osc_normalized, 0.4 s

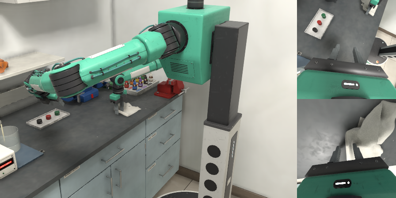R 536 -61 21, 0 -4 -100, 0 -100 4, 40. L 582 365 217, 17 -62 -77, -97 -26 0, 45. Base. Camera -520 1298 832, 49 -78 -39, -85 -53 1

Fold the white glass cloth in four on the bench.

[-0.002, 0.015, 0.002, 0.016, 0.004, -0.003, 0.26, 0.000, 0.000, 0.000, 0.000, 0.000, 0.000, 0.19, 0.000, 0.000, 0.000]
